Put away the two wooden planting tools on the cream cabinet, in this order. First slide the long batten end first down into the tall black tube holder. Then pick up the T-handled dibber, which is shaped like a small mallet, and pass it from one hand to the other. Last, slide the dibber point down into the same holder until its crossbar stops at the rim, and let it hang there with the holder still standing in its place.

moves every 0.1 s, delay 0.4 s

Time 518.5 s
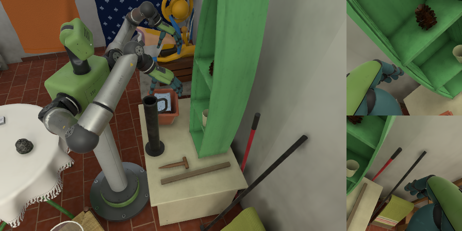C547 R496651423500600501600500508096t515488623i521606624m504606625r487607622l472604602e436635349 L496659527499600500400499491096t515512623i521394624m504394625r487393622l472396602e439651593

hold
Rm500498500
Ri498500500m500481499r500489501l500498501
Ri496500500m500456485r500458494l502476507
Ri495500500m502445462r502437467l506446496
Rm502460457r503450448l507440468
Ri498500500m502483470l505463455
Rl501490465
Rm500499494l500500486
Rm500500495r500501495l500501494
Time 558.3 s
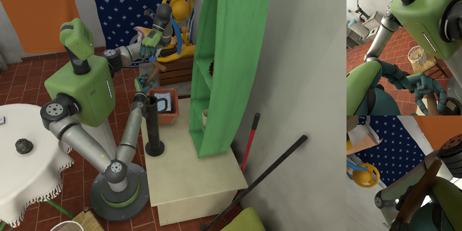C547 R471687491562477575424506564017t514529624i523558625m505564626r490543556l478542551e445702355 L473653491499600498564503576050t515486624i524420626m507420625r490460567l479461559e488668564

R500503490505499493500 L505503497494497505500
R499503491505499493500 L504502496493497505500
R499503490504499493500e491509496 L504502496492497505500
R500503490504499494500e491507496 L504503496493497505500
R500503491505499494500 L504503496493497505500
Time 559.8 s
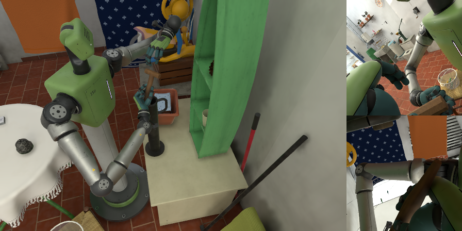C547 R470690474542438567424516562017t514529624i523558625m505564626r490543556l478542551e429721351 L477656484478591465549541577050t515486624i524420626m507420625r490460567l479461559e477678575

hold
hold
L498508498t500498500i500502500m500501500r500500499
L496516496499501499500t500493499i500504499m500503499r500500498l500499499
L496520495t500498500i500501500m500501500r500500499l500499500
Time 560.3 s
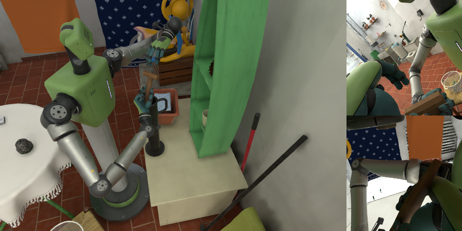C547 R470691472537433564424517562017t514529624i524557625m507564626r490543556l478542551e428723351 L478656484477590463548543576050t515486624i524420626m507420625r490460567l479461559e477678575

L496520495499501499500t500501500
Rt500511497i499500500 L495518494r500500501
L495517494
L496516494
L497514494
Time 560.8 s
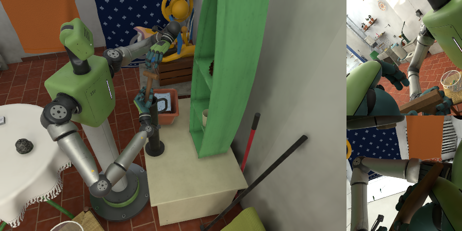C547 R470691472537433564423517562017t513528624i524557624m507564626r490543556l478542551e428723351 L476663482478590462549544575045t515482624i524423625m507422625r490460565l478461559e474680578

L498509496
L499503499
hold
Rt501511497
Lt500497500i500503500m500503500
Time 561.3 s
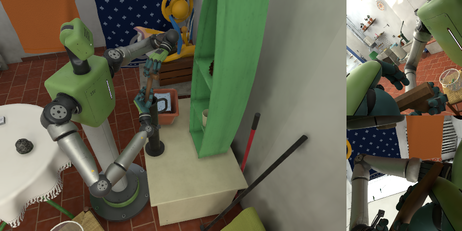C547 R470691472537433564424517562017t514528624i523558625m507564626r490543556l478542551e428723351 L474671479478590462550544575047t515484624i524422626m507421625r490460566l478460559e472682579

Lt500495500i500506500m500505500
Lm500505500
Lt500496500i500506500m500505500
Lt500497500i500506500m500505500
Lt500497500i500506500m500505500
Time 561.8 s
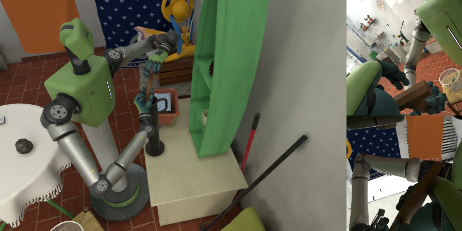C547 R470691472537433564424517562017t515529624i523558625m507564626r490543556l478542551e428723351 L474672479478590462550544575045t515483624i524423626m507423625r490460566l478460559e472682579

Lt500497500i500506500m500505500
Lt500496500i500506500m500505500
Li500506500m500505500
Lt500496500i500506500m500505500
Lt500501500i500501499m500505500
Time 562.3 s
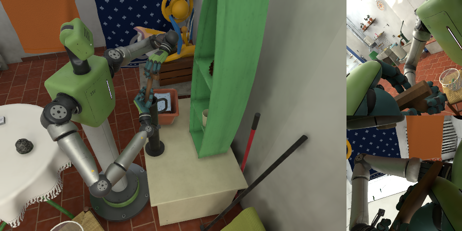C547 R470691472537433564424517562017t515529624i523558625m507564626r490543556l478542551e428723351 L474672479478590462550544575030t515477624i524433626m506431625r490460566l478460559e472682579

Lt500498500i499504499m500501500
Rm498490495 Lt500492498i499505498m500502498r500500499l501500499
Lt501487497i499507498m500504498r500500497l501500497
hold
Li499507498r500500497
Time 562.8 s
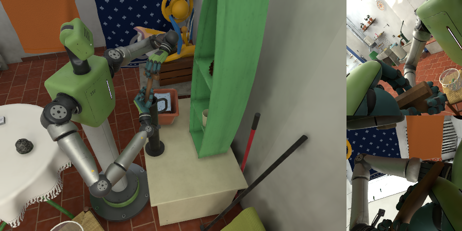C547 R470691472537433565424517562017t515529624i523558625m507564626r490543556l478542551e428723351 L474672479478590462550544575024t515477625i524438626m507438626r490460566l478460559e472682579

Lt500488498i499508498m499505498r500500497l500500498
Lt500487497l500500498
Lr500500497l500499498
Rt499508498m500492497 Li498509497r500500497l501499498
Rt500503499i500499500m500497499
Rt500499500i500501500m500501500 Lr500499498l500499498
Rt500499500i500502500m500501500
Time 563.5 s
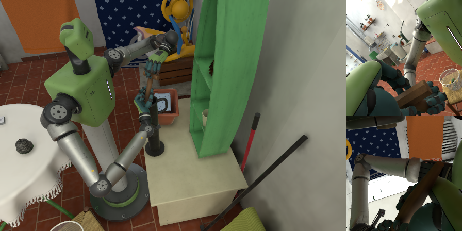C547 R470691472537433565424517562017t515529624i523558625m506564625r490543556l478542551e428723351 L474672479478590462550544575021t516474624i525438626m506437625r490460560l479460554e472682579

Rt500499500i500503500m500502500
Rt500498500i500503500m500502500 Lr500499499l500499499
Rt500495500i500507500m500505500r500499501l500499501
Rt500491500i500512501m500508500r500500503
Rt500494500r500499505l501498505 Li499508498r499499499
Ri501507500r500497505l501499504
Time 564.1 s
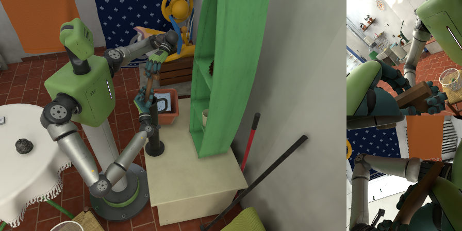C547 R470691472537433564424517562022t515526624i523561625m506566625r490543556l478542551e428723351 L474672479478590462550544575021t515474624i524439626m506437625r490459558l478458552e472682579

Rr500498505l501498504
Rr500499505l501499503
Rt500501500
Rl500500502
hold
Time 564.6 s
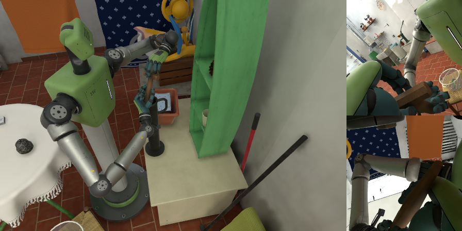C547 R470691472537433564424517562040t515519624i524573625m506574626r490541561l479540555e428723351 L474672479478590462550544575021t514474624i524439626m506437625r490458556l478458551e472682579

Rl500500501
hold
R499501498t500497500i500503500m501503500
R496506493t500491500i500509500m501509500 Lt503487497i498508497r500499499
R492511486t500486500i500514500m500514499
R487518476t500488500
R484522468499500500500m500506500
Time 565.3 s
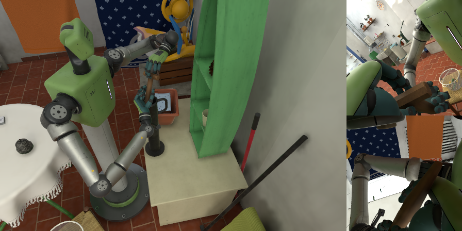C547 R470691472537433564424517562040t515520624i524574625m506574626r490540566l479539559e427723351 L474672479478590462550544575021t514474624i524439626m506437625r490458556l478458551e472682579

R484520459e466492473 L499498502503502498500
R487514454e466486472 L499497505505503496500
R490509455e469485476 L499497507508504495500
R493505460e473486481 L498497509510504494500
R495503468e480489486 L498496509510505494500
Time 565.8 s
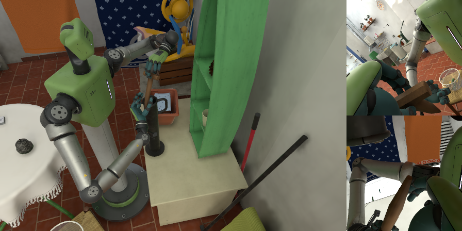C547 R464699459538434565424517562069t515505624i524589625m506589625r490540566l479539559e413722341 L474672479478590463550543575021t515474624i524439626m506438625r490457556l478458551e473682579

R497502478e487492491 L498495509510505494500
R499501490 L498495510511505493500
R500500497 L497496510511505493500
R500500500 L497496510510505494500e510490490
L498496509509505494500e509490491
